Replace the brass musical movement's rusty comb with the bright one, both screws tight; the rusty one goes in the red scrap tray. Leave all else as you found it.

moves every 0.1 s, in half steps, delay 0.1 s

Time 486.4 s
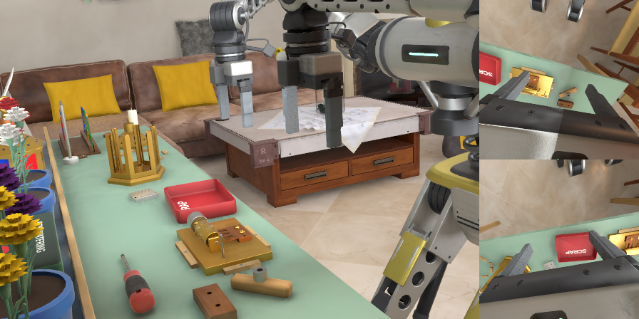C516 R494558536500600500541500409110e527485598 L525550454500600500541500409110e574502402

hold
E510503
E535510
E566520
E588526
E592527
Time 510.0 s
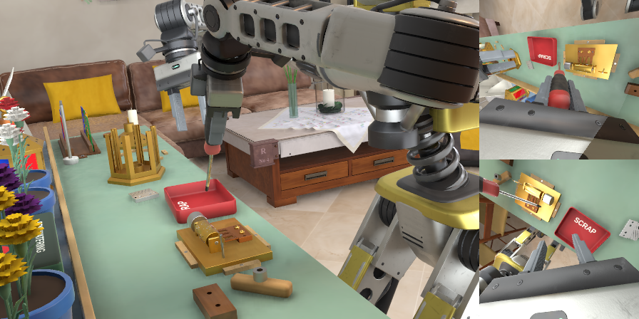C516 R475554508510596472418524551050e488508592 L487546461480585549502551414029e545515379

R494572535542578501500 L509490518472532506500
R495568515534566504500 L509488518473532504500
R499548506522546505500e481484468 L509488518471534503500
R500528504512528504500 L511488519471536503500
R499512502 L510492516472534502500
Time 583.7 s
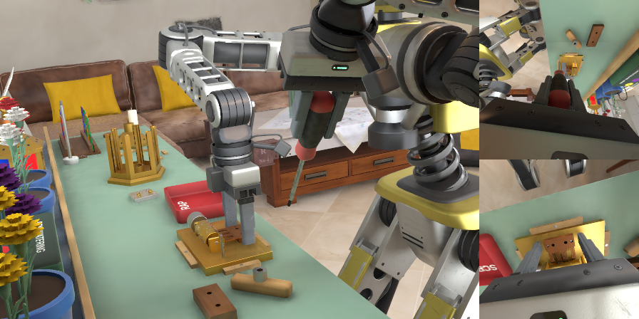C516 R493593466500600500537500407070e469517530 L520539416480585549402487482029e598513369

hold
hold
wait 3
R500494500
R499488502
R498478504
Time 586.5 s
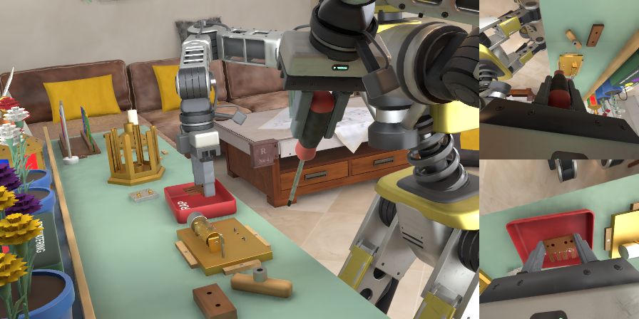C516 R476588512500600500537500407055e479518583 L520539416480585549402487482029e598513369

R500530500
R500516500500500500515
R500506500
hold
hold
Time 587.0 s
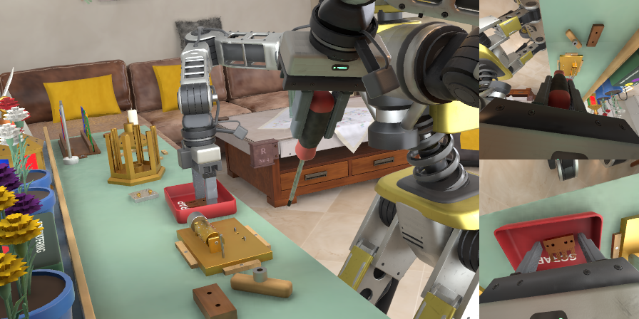C516 R476595512500600500537500407070e478521582 L520539416480585549402487482029e598513369

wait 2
R500496500
R500488500500502500500
R496472503500514500500
R490456506500532500500
R477440515500556500500
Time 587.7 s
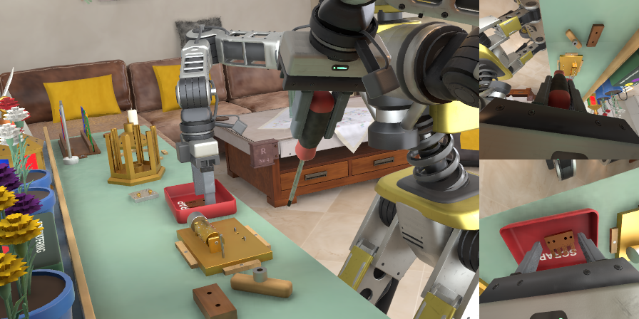C516 R475591512500600500530500404070e478520582 L520539416480585550402487482029e598513369

R461432523500576500500e520474523
R444446535500586500500e522478527
R427468546500590500500
R414488555500590500500
R406500558500586500500
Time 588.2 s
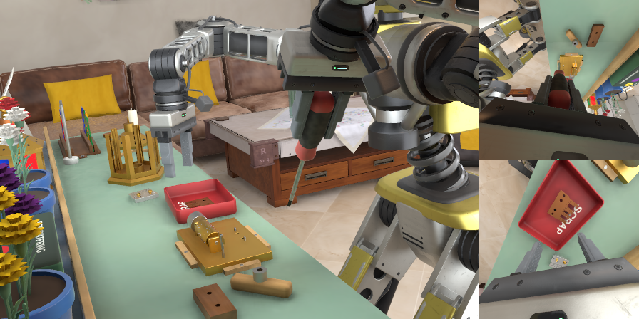C516 R461578521500600500457500410070e483515589 L520539416480585550402487482029e598513369

R414514555500576500500
R427528546502562501500
R451546531502538501500
R471558517500518500500
R487548509e496506496
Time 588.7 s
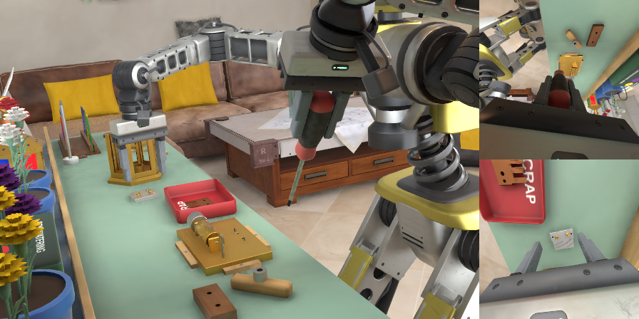C516 R442585533501600500415501447070e484519591 L520539416480585549402487482029e598513369

R494530504
R497514501
R500506500
hold
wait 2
R500510500
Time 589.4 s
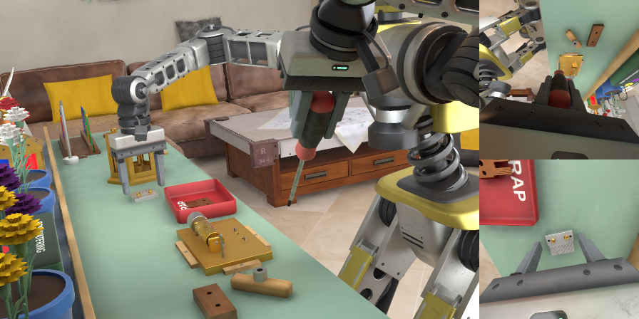C516 R441591534500600500415500448070e483520590 L520539416480585549402487482029e598513369

R498522499
R498524499
R500520500499502502500
R500510500
R500504500
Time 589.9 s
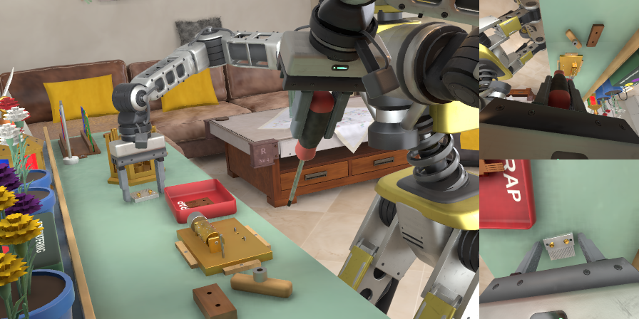C516 R440595534500600500415500448070e483522589 L520539416480585549402487482029e598513369

hold
R500500500502498501477
hold
R501500498500500500500
hold
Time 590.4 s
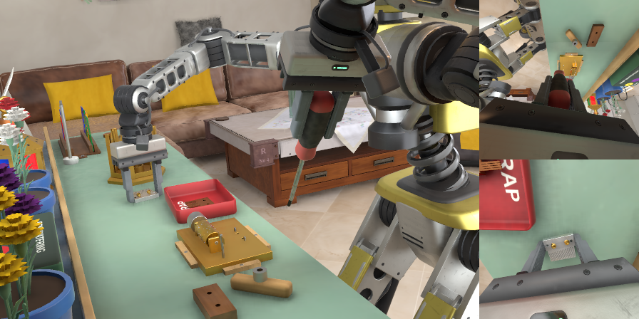C516 R440596534499600500415500448055e483522589 L520539416480585549402487482029e598513369

R500500500
hold
hold
hold
R500494500
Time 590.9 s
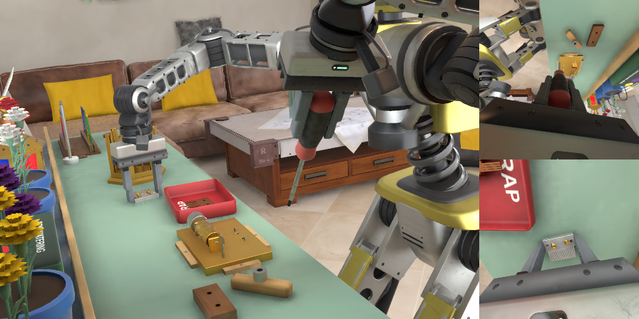C516 R440596534499600500414499448055e483522589 L520539416480585549402487482029e598513369

R501484498500496500500
R506462492500486500500
R512440486500474500500
R520428474500464500500
R532432460501456498500
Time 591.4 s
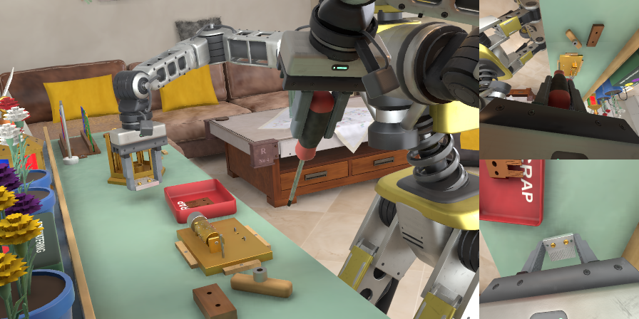C516 R442586532499600500422499437055e483520590 L520539416480585550402487482029e598513369

R549452439501450498500
R564476423500450500500e480478465
R572492411500452500500e473478452
R577498407500452500500
R576500408500452500500
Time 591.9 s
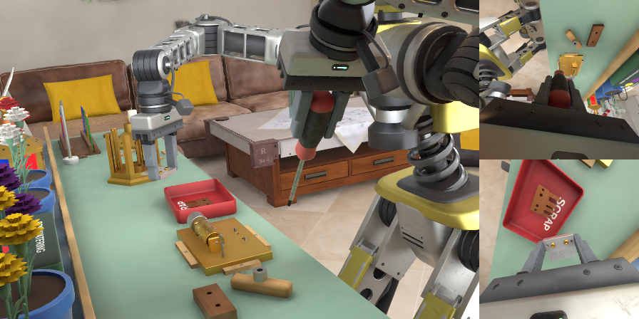C516 R458577512499600500458500409055e479514582 L520538416480585549402487482029e598513369

R573500409500452500500
R574500407499452497500e471486416
R577500407499452497500e475484407
R577500407500452500500
R576502408500452500500
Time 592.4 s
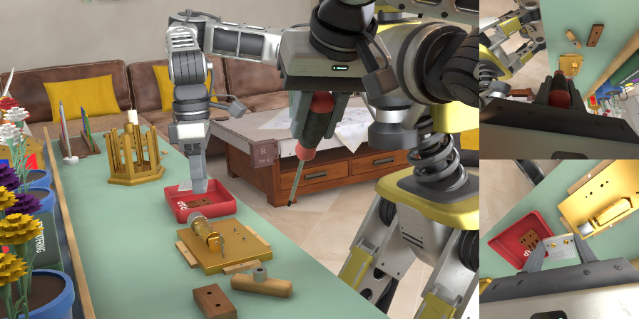C516 R478578487500600501503501400055e471510560 L520539416480585549402487482029e598513369

R568508414498456499500
R559518424498462499500
R537538445500476500500
R518552464500488500500
R505548482
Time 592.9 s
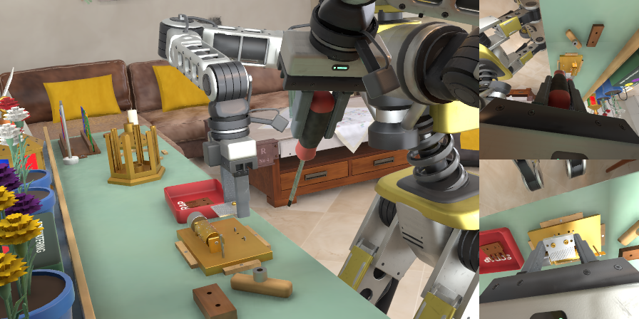C516 R493582468500600501535501406055e469513534 L520539416480585549402487482029e598513369

R499532493e500510491
R499514497
hold
hold
hold
R498500499
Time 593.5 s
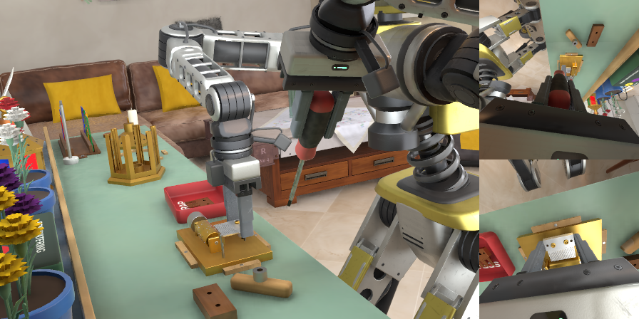C516 R494590466500600500536501407055e469516531 L520539416480585550402487482029e598513369

R497502501498498499500
R497504501
R498506499
R500510500
R502510501
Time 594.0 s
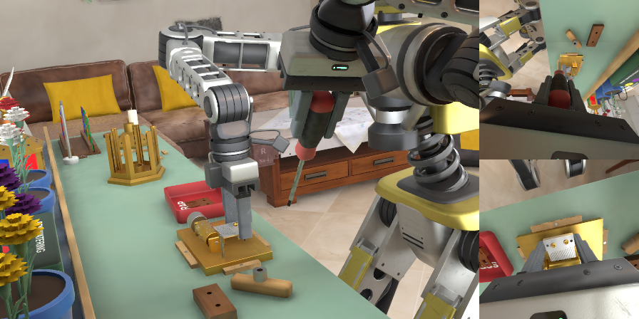C516 R493591465500600500537500407055e469517531 L520539416480585549402487482029e598513369

R500508500
hold
hold
hold
R500502500500500500511
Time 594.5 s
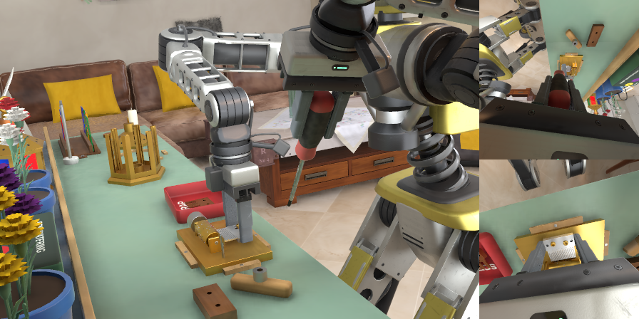C516 R493592465500600500537500407055e469518531 L520539416480585549402487482029e598513369

hold
hold
hold
R500496500
R500490500
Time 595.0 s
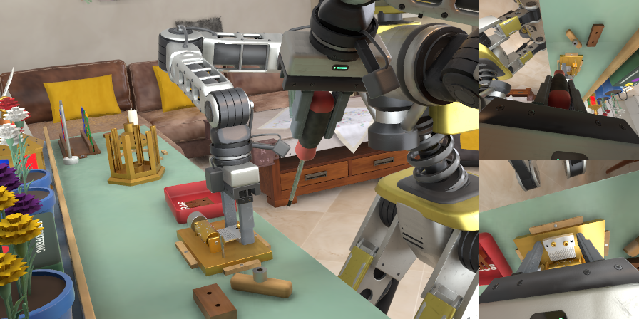C516 R493593465500600500537500407067e469518531 L520539416480585550402487482029e598513369

R500482500500496500500
R500474500500490500500
R501474498500472500460
R502480496500448500460
R504488493500426500460
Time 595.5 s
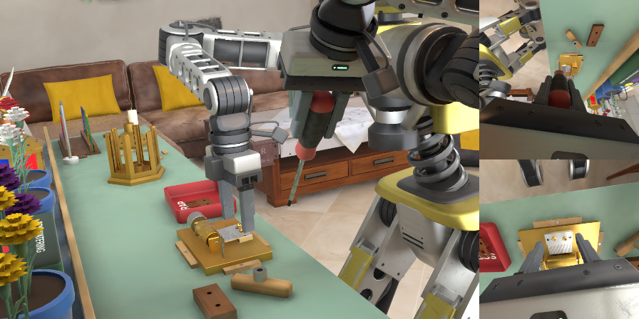C516 R493587465500600500551500414046e469516531 L520539416480585549402487482029e598513369

R505496491500408500482
R504500493500404500500e501504489
R504500493500408500500e501498494
R503500495500424500500 L500500500
R502502496500448500500
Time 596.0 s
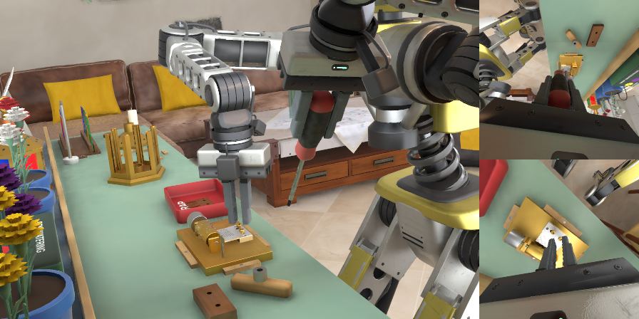C516 R494586463500600500596500472013e469516530 L520539416480585549402487482029e598513369

R502500496500472500500
R501500498499488502500
hold
hold
hold
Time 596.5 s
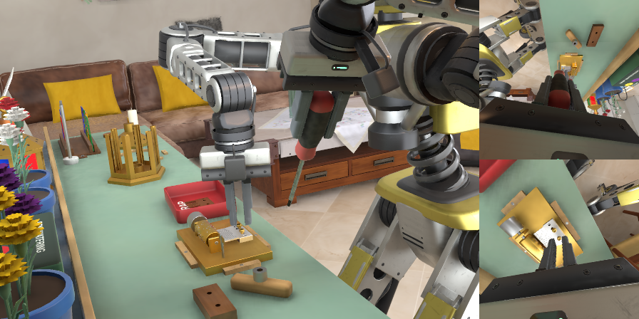C516 R494586463500600499600500498013e470517529 L520539416480585549402487482029e598513369

hold
hold
hold
R500506500500496500500
R500512500500490500500
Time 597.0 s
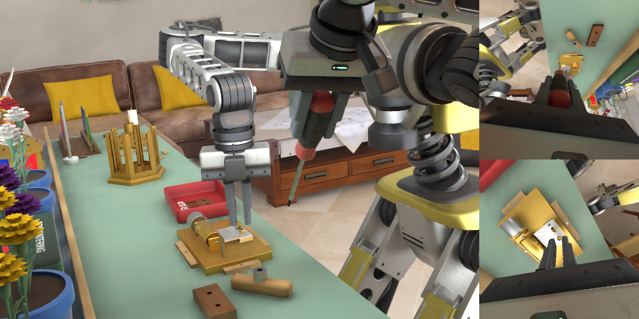C516 R494586463500600499600500498013e470517529 L520539416480585549402487482029e598513369

R500516500501484498500
R500516500501482498500
R502512501500484500500
R502504501500492500494
R500500500500514500500
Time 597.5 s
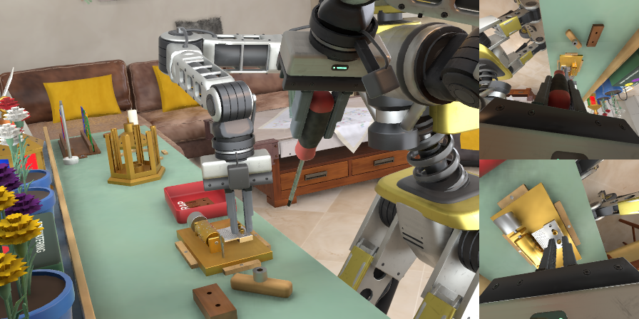C516 R495590463500600500599500512011e469519529 L520539416480585549402487482029e598513369

R500500500500538500500
R500500500500572500500
R500500500500600500497
R500500500500612500505
R500500500500614500500e502490496
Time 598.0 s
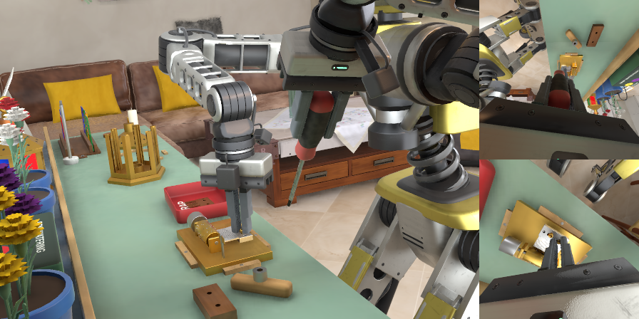C516 R495590463500600500588500453008e469519529 L520539416480585549402487482029e598513369

R500502500500614500500
R500502500500614500500
R500502500500614500500
R500502500501614498500e503492495
R500502500500616500500
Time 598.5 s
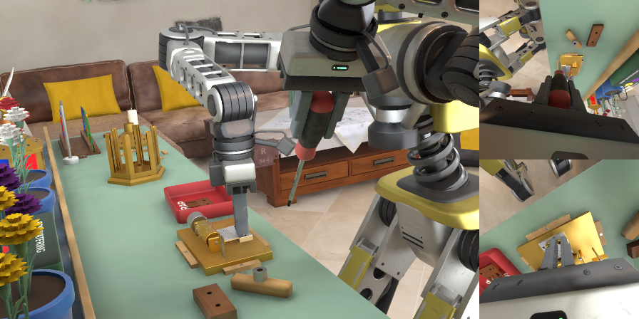C516 R495590463500600500512500401008e470517528 L520539416480585549402487482029e598513369

R500502500500616500500
R500502500500614500500
R500502500500614500500
R500502500500614500500
R500502500500614500500e502486501
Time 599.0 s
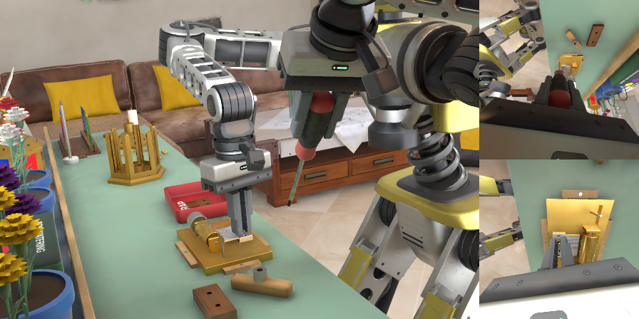C516 R495590463500600500419500442008e470515528 L520539416480585549402487482029e598513369

R500502500500614500500
R500502500500614500500
R500502500500614500500
R500502500500614500500
R500502500500614500500
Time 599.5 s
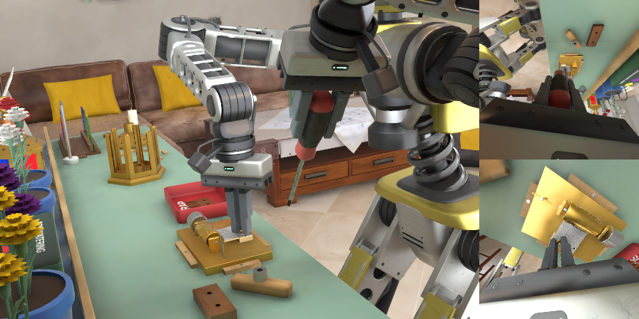C516 R495590463500600500415500553008e471513527 L520539416480585549402487482029e598513369

R500502500500614500500e504484497
R500502500500614500500
R500502500500614500500
R500502500500616500500
R500502500500616500500
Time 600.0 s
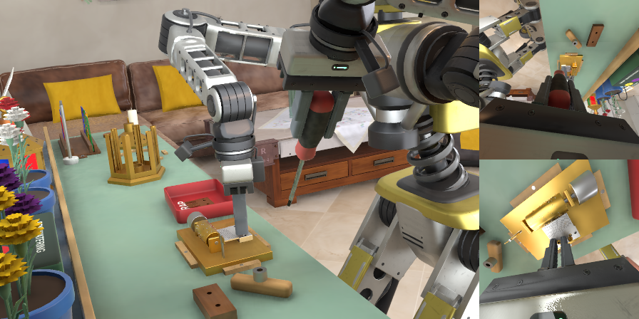C516 R495590463500600500505500600008e471510527 L520539416480585549402487482029e598513369

R500502500500614500500
R500502500500606500500e505484494
R500500500501566498500
R500500500501524498500
R500500500500504500500
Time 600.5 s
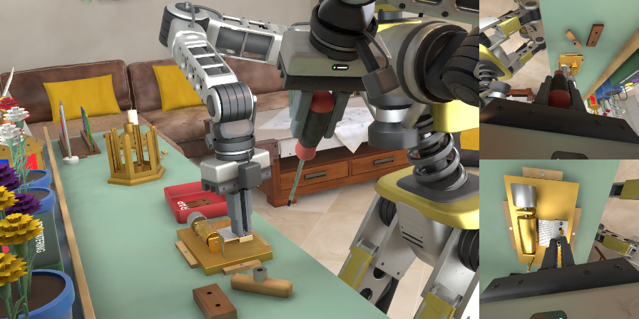C516 R495590463500600500577500563008e472507525 L520539416480585549402487482029e598513369

hold
hold
hold
R500500500500480500510
R500500500500456500504
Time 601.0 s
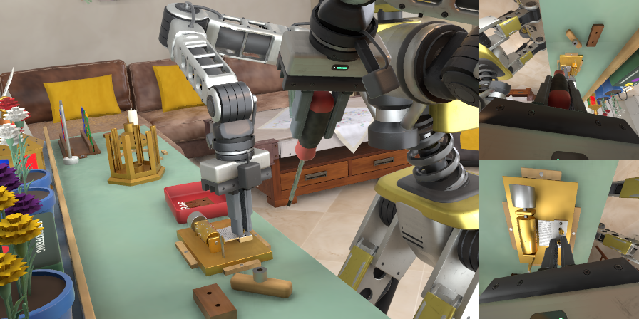C516 R495590463500600500578500563008e472507525 L520539416480585550402487482029e598513369

R500500500500428500500
R500500500500404500500
R500500500500392500500
R500500500500390500500
R496498500499390502500
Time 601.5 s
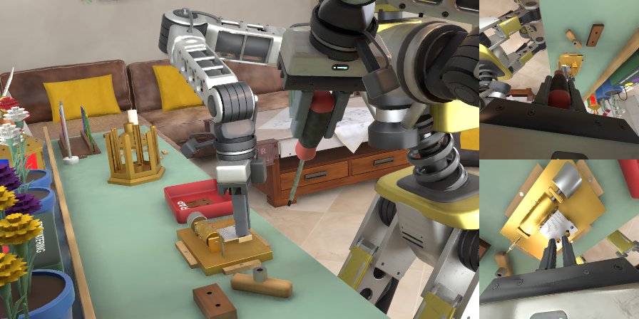C516 R495590463501600500507500600012e472510526 L520538416480585549402487482029e598513369

R496500500500390500500
R500500500500388500500e498504504
R501500498500388500500
R500500500500390500500
R496500500498390499500
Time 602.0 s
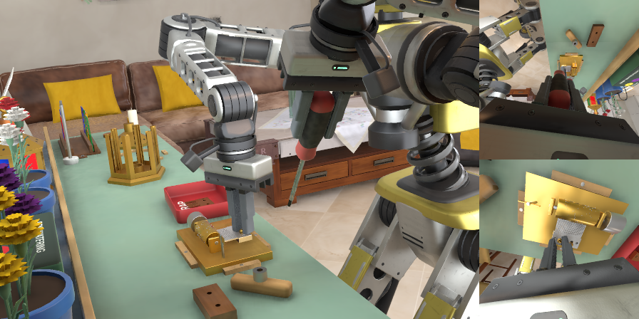C516 R495590463500600501418500557012e471512527 L520539416480585549402487482029e598513369

R498502499498388499500
R500500500499388502500
R500500500500388500500e500500500
R500500500500388500500
R500500500500390500500
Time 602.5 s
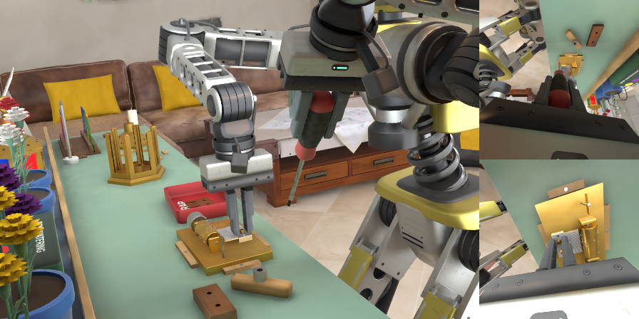C516 R495590463500600500409500458012e470515528 L520539416480585549402487482029e598513369

R500500500500390500500
R500500500500390500500
R500500500500390500500
R500500500500390500500
R499500502500388500500
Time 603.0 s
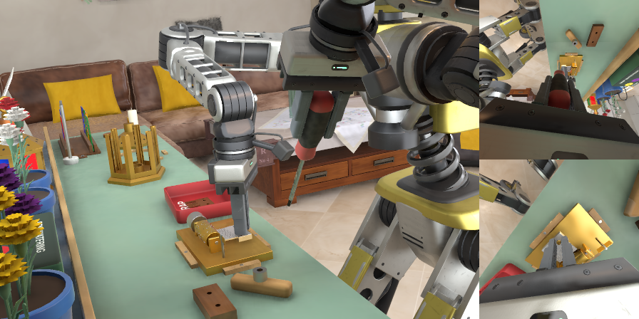C516 R495590463500600500490500401012e470517528 L520539416480585549402487482029e598513369

R500500500500388500500e500500500
R500500500500390500500
R500500500500390500500
R500500500500390500500
R500500500500388500500
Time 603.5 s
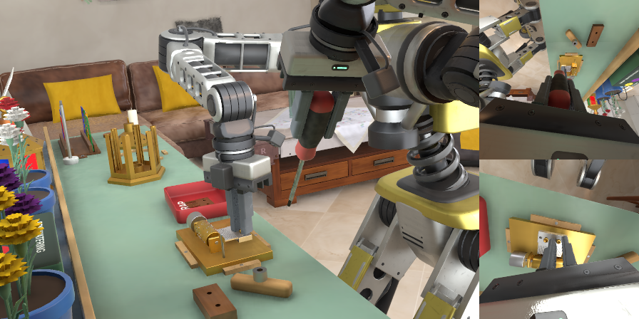C516 R494590463500600500580500440012e469518528 L520539416480585549402487482029e598513369

R500500500500394500500
R500500500500416500500
R500500500500446500494
R500500500500490500500e502494496
R500500500500532500500
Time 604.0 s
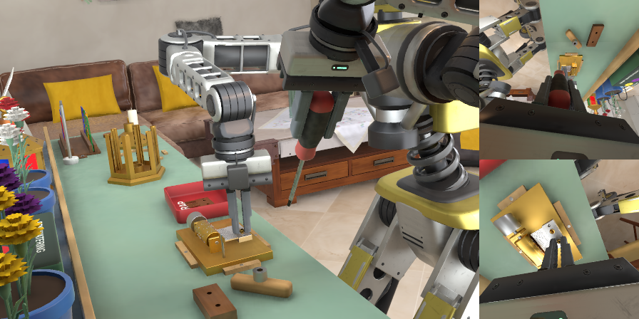C516 R494590463500600500600500509008e469520529 L520539416480585550402487482029e598513369

R500500500500572500500
R500500500500600500500
R500500500500612500500
R503500499500614500500e502492496
R503500499500614500500
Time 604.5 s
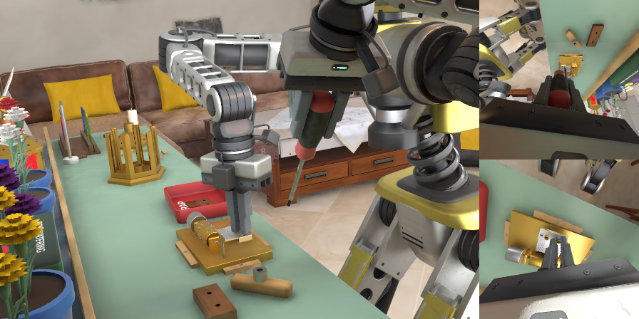C516 R494590463500600500583500444008e469519529 L520539416480585549402487482029e598513369

R503500499500614500500
R503500499500614500500
R503500499498614499500e502494496
R503500499498614499500
R503500499498614499500
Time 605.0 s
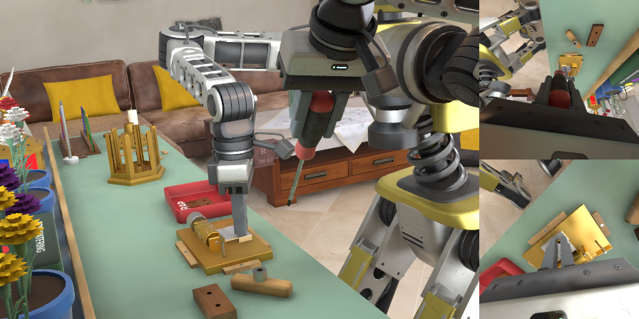C516 R494590463499600500480500402008e470517528 L520538416480585549402487482029e598513369

R504500497499614497500e503494495
R502500496498614499500
R502500496498616499500
R502500496498616499500
R502500496500614500500e503492495
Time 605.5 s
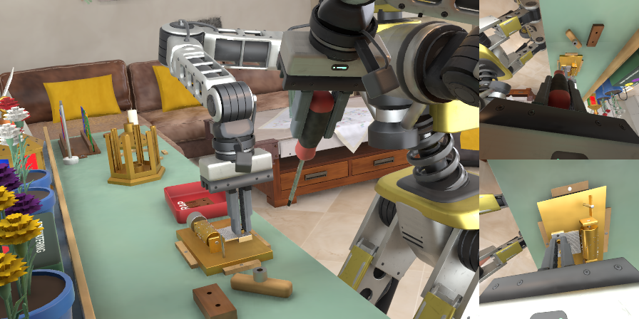C516 R494590463500600500404500471008e470515528 L520539416480585549402487482029e598513369

R502500496500614500500
R502500496498614499500
R502500496497614501500e503486499
R500500496499614502500
R499500497500614500500
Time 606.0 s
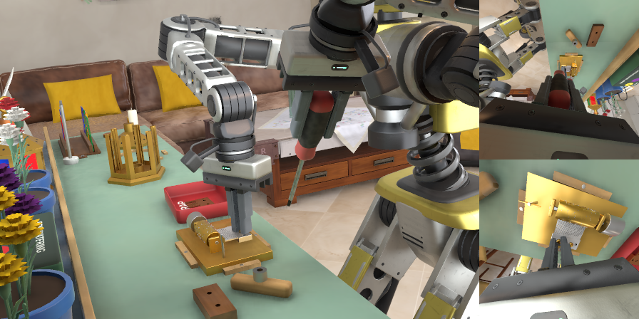C516 R495590463500600500428499570008e471513527 L520539416480585549402487482029e598513369

R499500497498614499500
R499500497497614501500
R499500497499614502500e504484496
R499500497500616500500
R501500498500616500500
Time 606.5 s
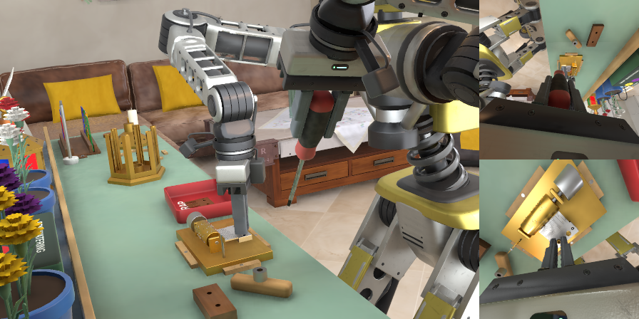C516 R495590463500600501526500596008e471510526 L520538416480585549402487482029e598513369

R501500498500606500500
R501500498500566500500
R500500500498524499500
hold
R500500500500500500500
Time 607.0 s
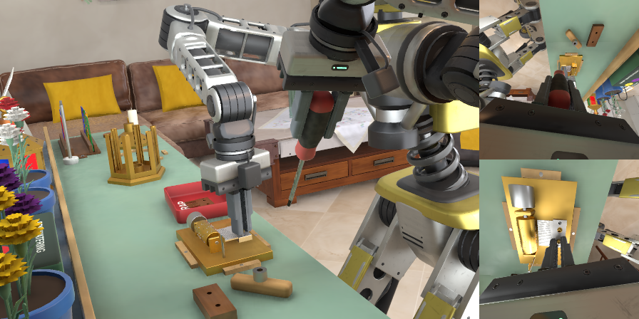C516 R495590463500600500578500563008e472508526 L520539416480585549402487482029e598513369

hold
R500500500500496500505
R500500500500480500500
R500500500500458500500
R500500500500428500500
